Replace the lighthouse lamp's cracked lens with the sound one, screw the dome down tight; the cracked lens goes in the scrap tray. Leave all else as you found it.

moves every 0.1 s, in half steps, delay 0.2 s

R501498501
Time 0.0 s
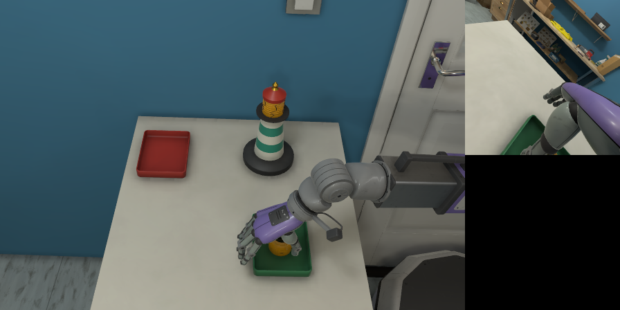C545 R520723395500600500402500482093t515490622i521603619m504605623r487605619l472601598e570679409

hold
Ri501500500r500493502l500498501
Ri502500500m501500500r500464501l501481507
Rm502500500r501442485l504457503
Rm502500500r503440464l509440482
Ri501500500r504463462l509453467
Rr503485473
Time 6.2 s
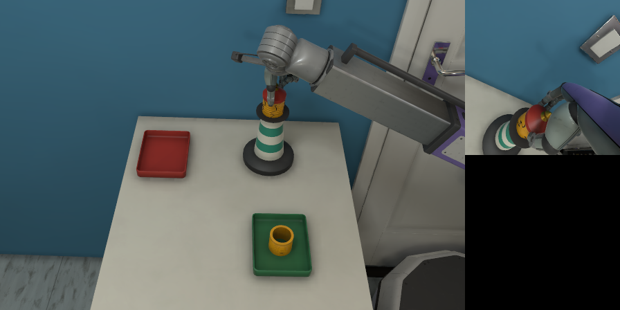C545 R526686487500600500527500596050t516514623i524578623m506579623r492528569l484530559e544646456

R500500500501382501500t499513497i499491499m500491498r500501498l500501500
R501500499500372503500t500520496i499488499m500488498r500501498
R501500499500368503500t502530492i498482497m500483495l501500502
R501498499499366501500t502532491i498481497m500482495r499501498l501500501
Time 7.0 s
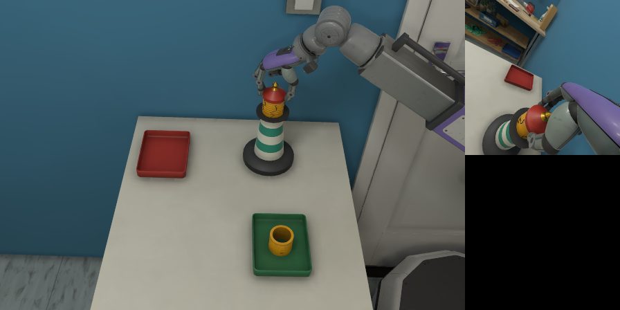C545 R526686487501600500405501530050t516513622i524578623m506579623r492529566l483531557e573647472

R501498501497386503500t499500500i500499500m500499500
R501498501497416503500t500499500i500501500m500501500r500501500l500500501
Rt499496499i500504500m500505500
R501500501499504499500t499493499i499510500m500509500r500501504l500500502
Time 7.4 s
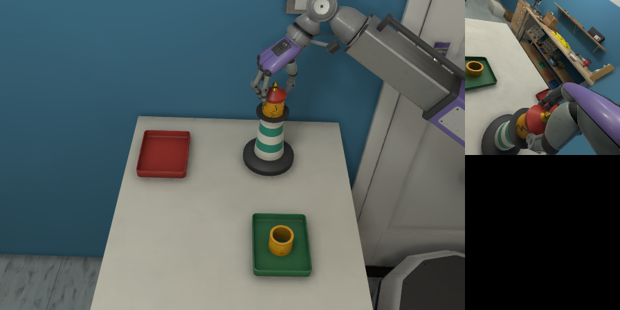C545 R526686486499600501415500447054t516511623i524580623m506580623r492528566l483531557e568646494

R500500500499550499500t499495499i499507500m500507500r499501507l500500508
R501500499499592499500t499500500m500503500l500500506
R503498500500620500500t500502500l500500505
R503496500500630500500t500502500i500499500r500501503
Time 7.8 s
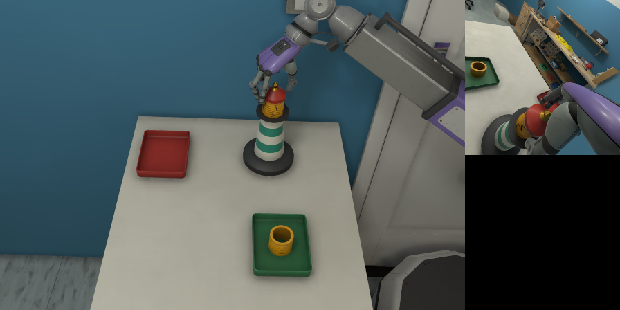C545 R525686487500600500408500461068t515505622i523588623m506588623r492529571l483531562e569647493

R501496501501632501500r500501503l500500502
R500498500501632501500r500501503l500501502
R500498500503632500500r500501503l499502506
R501498501501632499500
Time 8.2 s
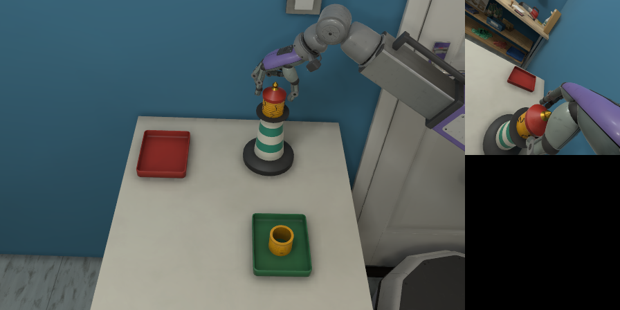C545 R526686487500600499411501546065t515507622i523587623m506588623r491531575l483531565e574647474

R501498501501632499500t500502500i500497500m501497500l500501504
R501498501501632499500t500506500i500496500m501495500
R500496500501614499500t500504500i500496500m500495500
R500496500503582497500t500503500i500496500m500495500
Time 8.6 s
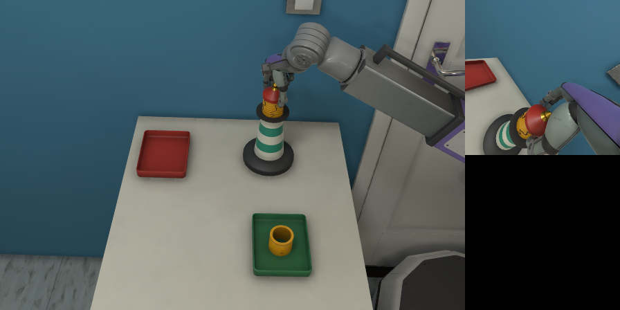C545 R526686487499600499480501598062t515508622i523585623m506586623r492531578l482532570e561647458

Rt500502500i500496500m500495500
R503498500501498499500t500503500
R503498500500452500500t501500500i500501500m500499499
R503498500500408500500t501518498i500492500m500490498r500499497l501500499
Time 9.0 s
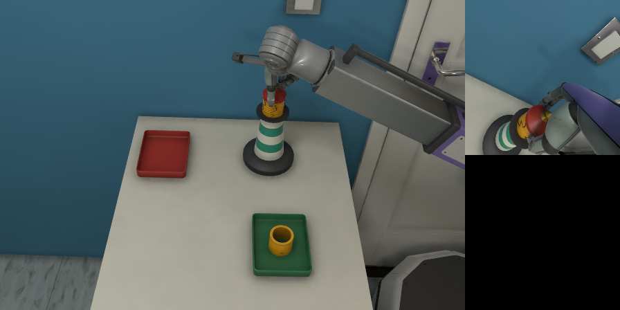C545 R526686487500600500526500596054t515512622i523581623m507581623r492532578l482532570e545646456

R503498500500380500500t502535490i499482498m499481495r500499496l501499496
R503498500500368500500t503544484i498477497m499476493r500499496
R501498501499368501500t502540486i498480497m499478493r500499496l502499496
R501498501500368503500t501536488i498481497m500479494r500499496l502500496
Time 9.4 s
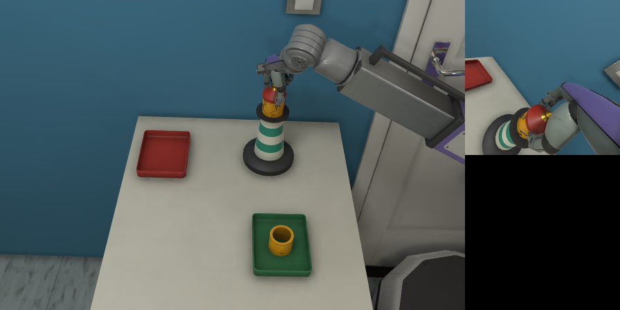C545 R526686487501600500465501594049t516515622i524579623m506579623r492531576l482532568e558647457

R501498501500368503500t500530491i499484498m500482496r500499496l501500496
R501498501500368503500t499524494i499488499m500486497r500499496l501499496
R501498501499368501500t499517496i499492499m500489498r500499496l500499496
R500498503499368501500t498512498i499494500m500492499r500499496l500500496
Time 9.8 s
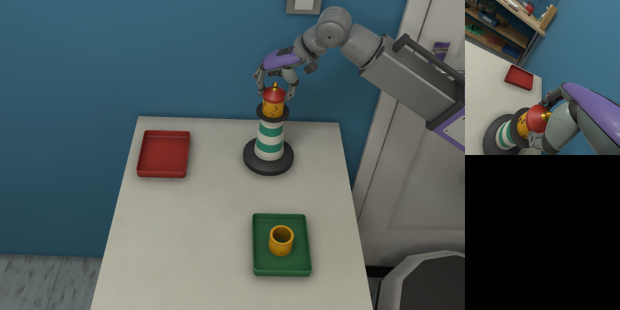C545 R526686486501600500405501531049t516515622i524578623m506579623r492530572l484531562e573647472

R500498503497386503500t499506499i500497500m500496499r500500499l500500499
R500498503497418503500t500501500i500499500m500499500r500501502l500500502
Rt500501500i500501500m500501500
R499498501500504500500t499500500m500501500l500500502
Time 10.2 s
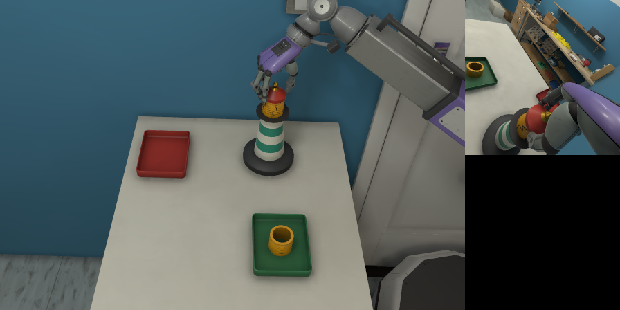C545 R526686486500600500413500452051t516513622i524579623m506580623r492529569l483530559e570647492

R500500500499548499500i500501500m500501500
R500500500499590499500t499500500i500501500m500501500
R503498500500620500500t500496500i500505500m500505500r500500501l500500501
R503496500501630501500t500493499i500508500m500508500r500501503l500500504
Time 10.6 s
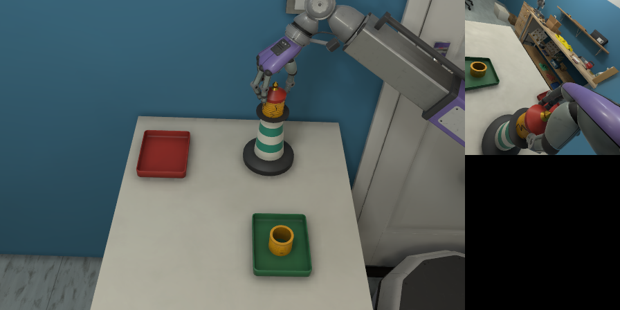C545 R526686486501600500408500461054t515512623i524581623m506581623r492530571l483530561e569647493

R501498501501632501500t500495499i500505500m500505500l500500504
R501498501501632501500t500499500r499501503l499502507
R500496500503634500500r499501503l499502504
R500496500503634500500t500502500l499502504
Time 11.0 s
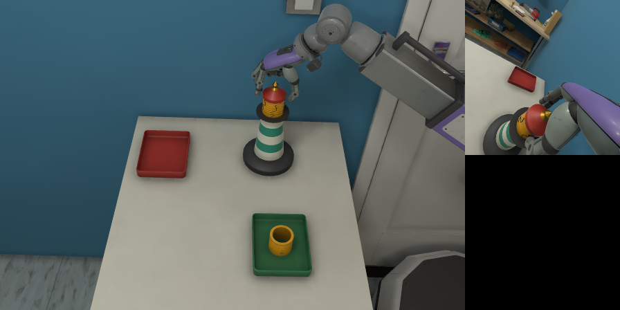C545 R526686487500600499411501545067t515505622i524588623m506588623r492531574l483530565e574647474

R500498500501632499500t500503500m500497500r500500502l500501503
R501498501501632499500t500505500i499496500m500495500
R503498500501614499500i499493500m500495500
R501498501501584499500t499504500i500493500m500495500
